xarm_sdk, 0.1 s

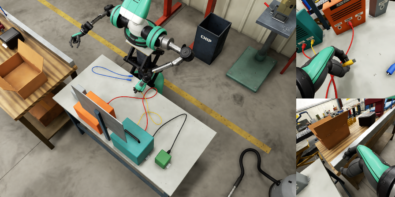R 443 -406 194, 71 41 -57, 50 -87 0, 32, tips 15 23 125, 24 70 125, 6 71 125, -10 40 66, -21 39 60. L 382 268 70, -1 -28 -96, -100 -5 3, 12, tips 16 -36 122, 23 -62 125, 5 -62 124, -10 -42 56, -22 -42 51. Base. Camera 1189 1076 1936, -37 -32 -87, -63 77 -1
right.set_servo_cartesian([442.9, -405.8, 194.1, 179.7, -55.1, 30.1])
right.set_gripper_position(287)
right.move_thumb(14.6, 23.1, 124.6)
right.move_index(23.6, 70.2, 125.1)
right.move_middle(6.5, 70.8, 125.5)
right.move_ring(-10.0, 40.2, 66.1)
right.move_little(-21.5, 39.0, 59.6)
left.set_servo_cartesian([381.8, 267.9, 69.9, 178.4, -16.0, -86.5])
left.set_gripper_position(102)
left.move_thumb(15.8, -35.6, 122.4)
left.move_index(23.1, -62.2, 124.7)
left.move_middle(5.5, -62.1, 124.3)
left.move_ring(-10.0, -41.9, 55.9)
left.move_little(-21.8, -41.6, 50.6)
base.move(0.0, 0.0, 0.0)

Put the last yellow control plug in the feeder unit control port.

right.set_servo_cartesian([443.1, -405.4, 194.0, 179.7, -55.0, 30.1])
right.set_gripper_position(285)
right.move_thumb(14.7, 23.1, 124.6)
right.move_index(23.4, 70.0, 125.1)
right.move_ring(-10.1, 40.5, 65.6)
right.move_little(-21.0, 39.1, 58.9)
left.set_servo_cartesian([394.6, 264.2, 81.1, 174.6, -18.5, -76.5])
left.set_gripper_position(0)
left.move_thumb(17.4, -63.1, 109.4)
left.move_index(21.6, -46.7, 118.7)
left.move_middle(5.4, -47.1, 116.8)
left.move_ring(-10.6, -42.9, 55.4)
left.move_little(-21.3, -41.1, 51.1)
base.move(0.0, 0.1, 0.0)
